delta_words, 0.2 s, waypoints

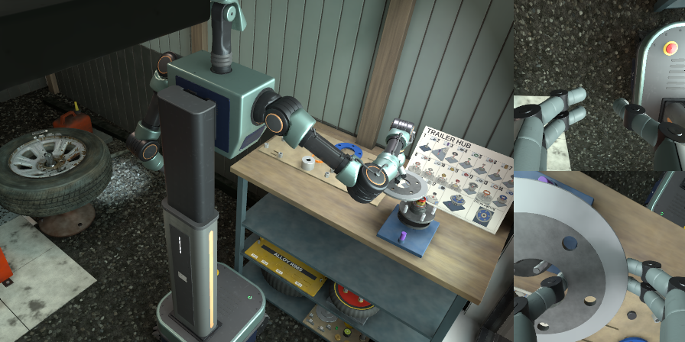R 543 992 1232, 0 100 0, -99 0 16, 54, tips 0 -37 145, 12 34 146, -12 34 146. L -310 1434 1491, -11 99 6, 73 12 -67, 30, tips 0 24 145, 12 -23 147, -12 -23 147. Base. Camera 2028, 4 62 79, 100 -6 0

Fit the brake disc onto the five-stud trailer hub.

R up 5 tipright 2 close 16t500539485i500469490m500468490 L near 1 tipaway 0 open 1t500500500i500500500m500500500 B501501499
